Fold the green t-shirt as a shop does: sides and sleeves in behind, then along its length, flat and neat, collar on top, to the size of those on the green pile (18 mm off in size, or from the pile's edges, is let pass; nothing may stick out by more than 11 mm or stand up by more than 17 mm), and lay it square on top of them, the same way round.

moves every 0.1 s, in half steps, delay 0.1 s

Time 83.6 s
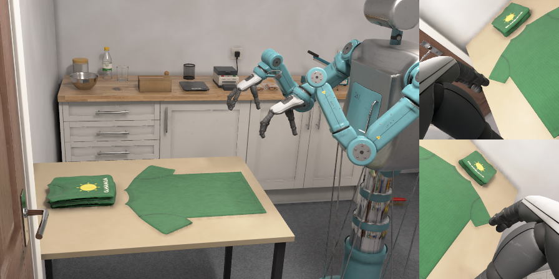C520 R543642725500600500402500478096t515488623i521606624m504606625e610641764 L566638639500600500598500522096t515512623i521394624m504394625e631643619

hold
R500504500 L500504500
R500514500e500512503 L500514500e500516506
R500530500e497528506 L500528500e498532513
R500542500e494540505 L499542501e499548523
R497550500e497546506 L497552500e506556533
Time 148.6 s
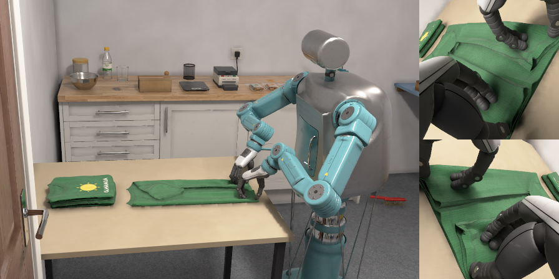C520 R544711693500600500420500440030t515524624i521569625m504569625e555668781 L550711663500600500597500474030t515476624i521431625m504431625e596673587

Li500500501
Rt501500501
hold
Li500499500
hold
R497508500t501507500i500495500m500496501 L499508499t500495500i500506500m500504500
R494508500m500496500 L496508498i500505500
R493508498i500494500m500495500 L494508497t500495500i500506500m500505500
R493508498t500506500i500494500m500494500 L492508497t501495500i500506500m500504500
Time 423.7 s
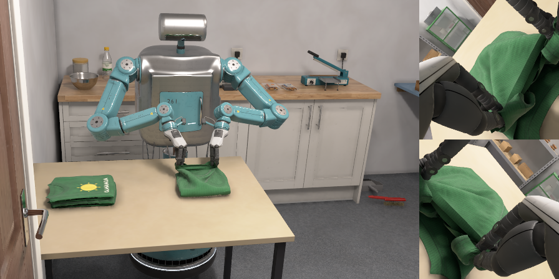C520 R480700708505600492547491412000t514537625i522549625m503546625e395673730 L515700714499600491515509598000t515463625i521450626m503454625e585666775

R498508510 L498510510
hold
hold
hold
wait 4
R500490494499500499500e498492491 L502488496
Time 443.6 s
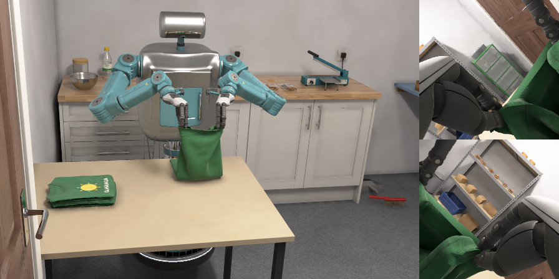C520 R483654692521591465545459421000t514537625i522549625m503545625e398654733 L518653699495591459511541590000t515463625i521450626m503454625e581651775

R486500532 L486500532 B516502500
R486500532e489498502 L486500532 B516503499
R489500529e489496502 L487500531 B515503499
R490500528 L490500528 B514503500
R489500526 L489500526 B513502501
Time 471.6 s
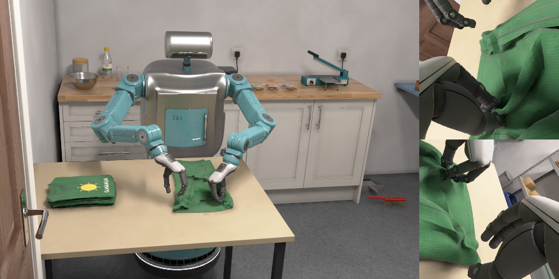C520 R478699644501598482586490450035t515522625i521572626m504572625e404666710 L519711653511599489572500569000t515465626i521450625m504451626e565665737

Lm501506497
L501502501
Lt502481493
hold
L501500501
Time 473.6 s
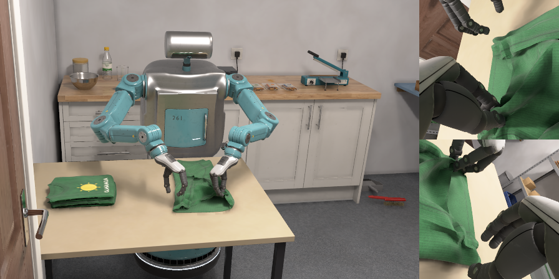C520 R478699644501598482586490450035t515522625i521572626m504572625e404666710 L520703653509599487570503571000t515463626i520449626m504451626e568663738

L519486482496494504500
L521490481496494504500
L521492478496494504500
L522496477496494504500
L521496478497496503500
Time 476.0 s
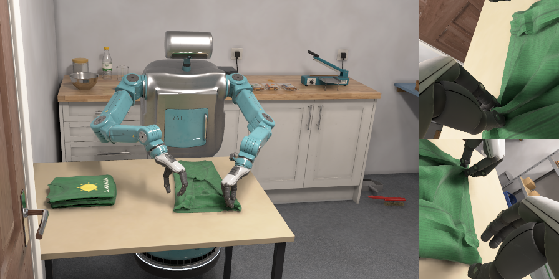C520 R478699644501598482586490450035t515522625i521572626m504572625e404666710 L529709643505598483564510576000t515463626i520449626m504451626e563664736

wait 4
Lt501484494i500510496m500504497
Lt501495497i501499499m500494499
Lt500508499i500486501m500483500
Lt500513500i499483501m500486500
Lt500514500i499483500m500486500
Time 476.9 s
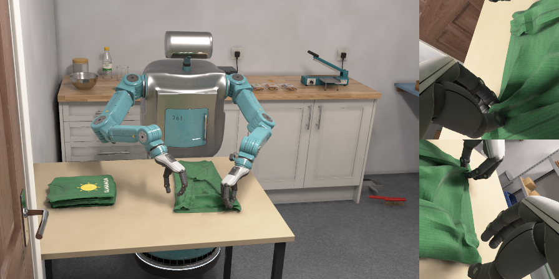C520 R478699644501598482586490450035t515522625i521572626m504572625e404666710 L529709643505598483564510576016t515469625i521438627m504438626e563664736

Lt500507500i500492499
Li500498499
hold
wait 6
R501500499 L500496500
R507500499501502499500 L500486500
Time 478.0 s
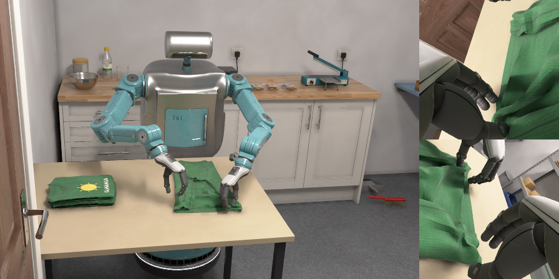C520 R478699644501598482586490450035t515522625i521572626m504572625e404666710 L529709643505598483564510576030t515476625i521431626m504431625e564664736

R513500496501506499500 L501476499
R516500496501506499500 L500472500
R519502496501508499500 L501472501
R519504496503508500500 L503474503500498500500
R521502497503508500500 L505478506499496501500
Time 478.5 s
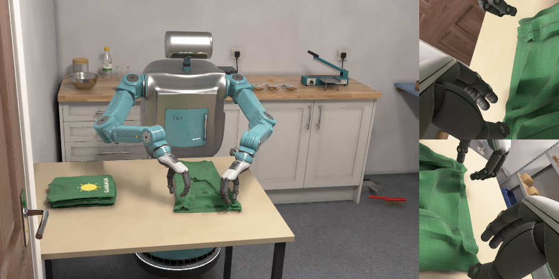C520 R483700643501599484583490445035t515522625i521572626m504572625e408666709 L529702643505598483564510576030t515476625i521431626m504431625e565662736

R521502497501508499500 L511482512499496501500
R520502495501508499500 L516486518499496501500e535496514
R520502495503508497500 L519488521500496500500e536498516
R519500496501506499500 L518490522500496500500e532502517
R514502498501506499500 L516496520e526506517
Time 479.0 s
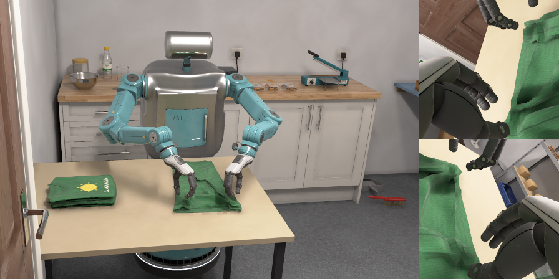C520 R488700642501599486579490439035t515522625i521572626m504572625e413666708 L533699647505598482561511578030t515476625i521431626m504431625e573662740

R509500498 L512496513499498501500
hold
R501500499
hold
hold
R499500496501506501500t500505500i500497500m500497500 L502500496503496500500t500496500i500504500m500503500
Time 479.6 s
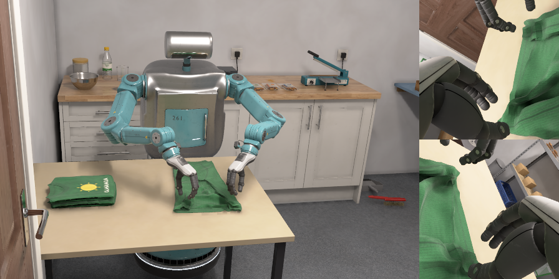C520 R489700641502599486578490438035t515522625i521572626m504572625e415666708 L535698649505598481560512579030t515476625i521431626m504431625e576662741

R499502490504510502500t500506500i500495500m500495500 L503502492503490500500t500496499i500502499m500501499
R501502486504514502500t500502500i500497500m500498500 L503504486504484499500t500490498i500506499m500503499
R501504486504516502500t501507498i500496499m500498499 L506504483506482500500t500499500i500501500m500501500
R501506486507518502500t500502500i500498500m500498500 L506506483507480499500t500494499i500505499m500502500
R501508486508520503500t500505499i500497500m500498500 L505510485507478499500t501489497i500508498m500505499
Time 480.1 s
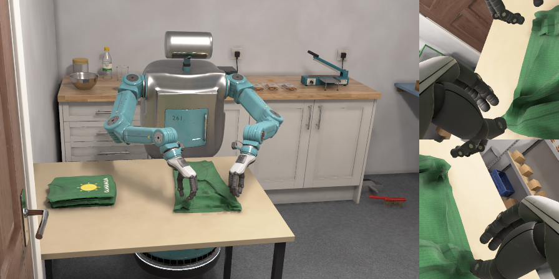C520 R489701638499600491570494428023t515529624i521566625m504567625e419664707 L536699646507599487549508587020t515469624i521436625m504434625e572661739

R502510487508522503500t500508498i500494499m500497499 L503514486507476499500t500501500i500499500m500500501
R500514489507522502500t500498500i500501500m500499500 L503516486507476499500t500498500i500501500m500501500
R500516492506522503500i500502500 L503520489507476499500t499508503i500495502m500499501
R500518494506520503500 L502522493507478499500t499505501
R500520497504514502500 L500524497506482500500
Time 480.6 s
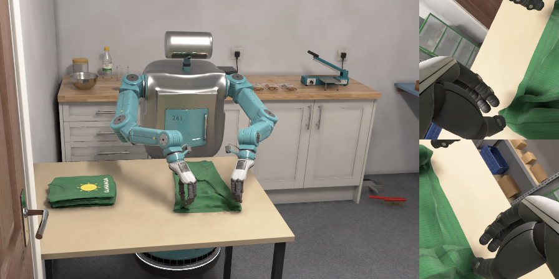C520 R489705636495600498555501416022t515529624i521565625m504566625e425663707 L537704643510599495530502595018t515469624i521436625m504435625e565660735

R500524497 L501526499503490500500t500502500i500499500
R500528500501502501500 L500532500
R501528501e501504501 L500530500500498500500
R500518500500500500500 L500520500
R499506499
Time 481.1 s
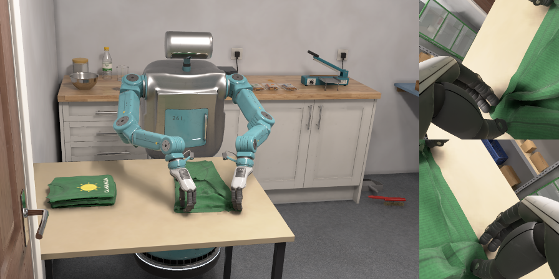C520 R489711636494600499552502415023t515528624i521566625m504566625e427665707 L537711643510600497525500597021t515471624i521435625m504435626e563663735

hold
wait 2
R499500501t500505500i500496500m500495500 Lt500495500i500505500m500506500
R498500504 L501502501
R498500504i500496500m500495500 L501502504i500506500m500506500
R498502504t500504500i500496500m500495500 Lt500496500i500506500m500506500
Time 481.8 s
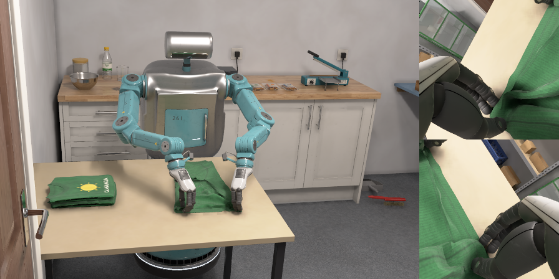C520 R489711636495600499552502415016t515532624i521562625m504561625e426665707 L537711643510600497525500597012t515467624i521439626m504440626e563663736

R497500503i500496500m500495500 L501500501t500496500i500506500m500506500
R497500503t500504500i500496500m500495500 L500500503t500496500i500506499m500506499
R498500504t500504500i500495500m500495500 Lt500496500i500506499m500506499
R498502504t500504500i500495500m500495500 L500500503t500496500i500506500m500506500
R497500503t500504500i500495500m500495500 Lt500495500m500505500
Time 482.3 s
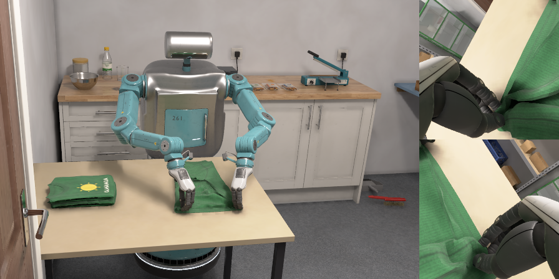C520 R488711637495600499552502415004t515537624i521556625m504554626e424666708 L537711644510600497525500597000t515463625i521447625m504448625e564663736

Rt500504500i500495500m500494500 L501500501t500494500i500506499m500504500
Rt500505500i500494500m500495500 Li500504499m500502499
Rt500506500i500493499 Lt501491497i499506498m500504498
Rt500507499m500497499 Lt501485495i499509497m501506497
Rt500509497i499493498m500496498 Lt501481493i499512495m501507497
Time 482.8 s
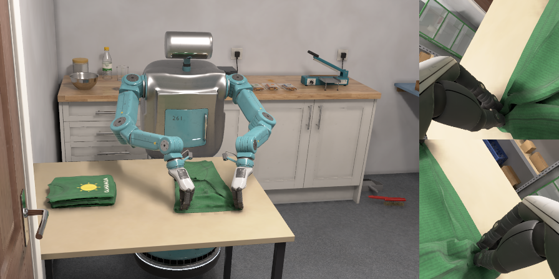C520 R488711638495600499552502415000t515538626i522552626m504549627e424666708 L537711644510600497525500597000t515463626i521449626m504452626e565663736

Rt501514495i498491497m501494497
Rt501517493i498488495m501493496
hold
Rt502517494 Li497510496
hold
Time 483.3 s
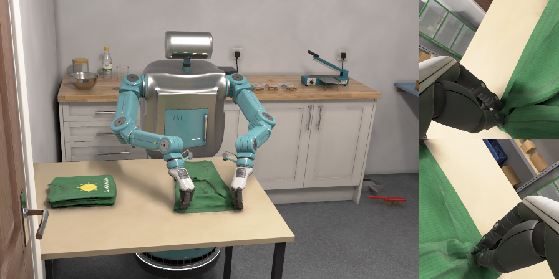C520 R488711638495600499552502415000t515539625i521551626m504547626e424666708 L537711644510600497525500597000t515462625i523450626m504453626e565663736

R500496500 L500494500t502482494
R500486500 L500486500
R500476500499500499500 L500478500
R499472499494500497500 L501474501496498501500
R496472498492500494500 L503474503491498502500
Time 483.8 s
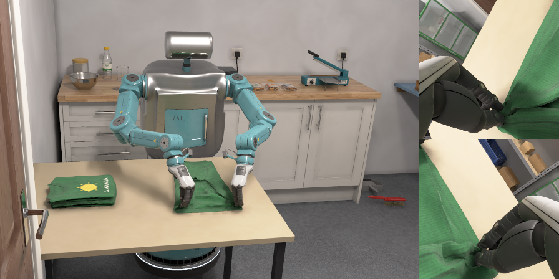C520 R488707638496600498552500415000t515539625i521551626m504547626e423665707 L537707644509599496524501597000t514462625i522450626m504453626e566662736

R493474498489500494500 L507478505489496502500
R490478495488500492500 L507480505489496502500e531500515
R488482492488500492500 L510484505489496502500
R486488494490500493500 L511488506489496502500
R487494495492500494500 L511494509491496502500
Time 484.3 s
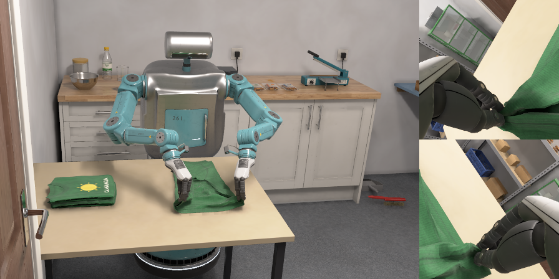C520 R485701636502599487552488415000t515539625i521551626m504547626e416666708 L539702645507599486521512597000t514462625i522450626m504453626e573663740

R492498497494500497500 L508496506493498501500
hold
hold
hold
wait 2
R500490497497498500500
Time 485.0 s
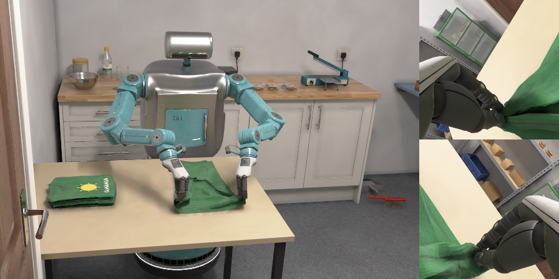C520 R484701635503599485552485416000t515539625i521551626m504547626e414667708 L540702646507598483520515597000t514462625i522450626m504453626e575664742

R502480496496496498500
R503474494496494498500
R506476495494494500500
R509480495493494501500
R512488495493492501500
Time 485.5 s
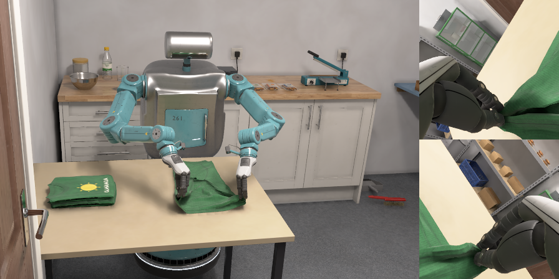C520 R485695634504598480555481419000t515539625i521551626m504547626e414665708 L540702646507598483520515597000t514462625i522450626m504453626e575664742

R519496496496492501500
R528504498496492504500
R538508500496492504500
R542510502494490505500
R541512503495490507500
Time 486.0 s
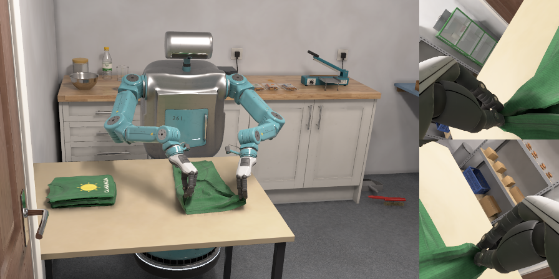C520 R493696633503597477562480424000t515539625i521551626m504547625e420665707 L540702646507598483520515597000t514462625i522450626m504453626e575664742

R538514506498492507500
R534518504500494506500
R530522505500492506500
R525524504498492507500
R524526505500494506500
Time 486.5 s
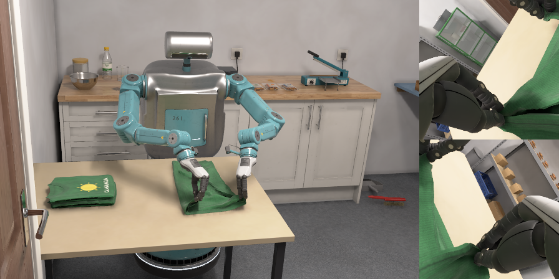C520 R501701635499597476569483429000t515539625i521551626m504547625e428664707 L540702646507598483520515597000t514462625i522450626m504453626e575664742

R520526504500496506500
R515528505
R511528503
R508526503500498500500
R504514502
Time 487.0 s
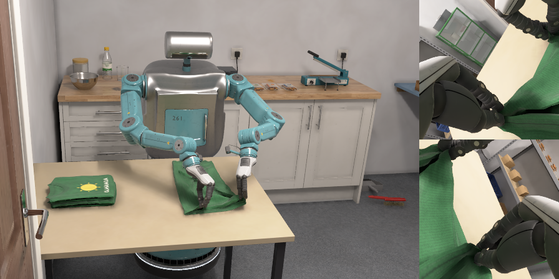C520 R505708635497597476571485431000t515539625i521551626m504547625e433666709 L540702646507598483520515597000t514462625i522450626m504453626e575664742

hold
R501500501
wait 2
R503500497499500499500t502514495i499491497m500497498
R506500495497500497500t501503498i500502500m500507500
R507500493496500496500t500490499i500514500m500515500e504494499
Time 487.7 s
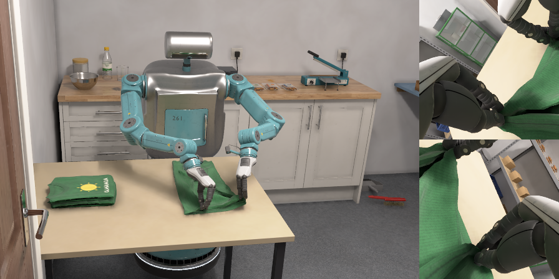C520 R506709635498597475571484431000t515539625i521551626m504549625e433667709 L540702646507598483520515597000t514462625i522450626m504453626e575664742

R507500493496500496500t500486500i501518500m500517501
R506498492496500496500t500485500i500517499m500514500
R507500493496500496500t500492500i500509499m500509500
R507500493496500496500
R507500493496500496500
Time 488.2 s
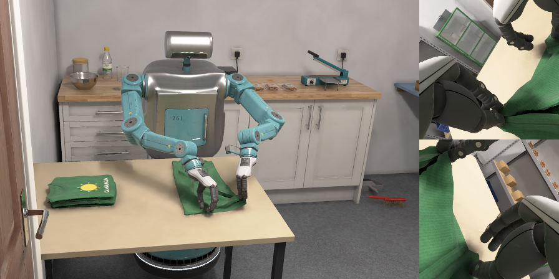C520 R508709633501596471570479432030t515524624i521569625m504569625e434666709 L540702646507598484520515597000t514462625i522450626m504453626e575664742

R506500492
R505496493497500497500
R504480496
R501464499
R500458500501502499500
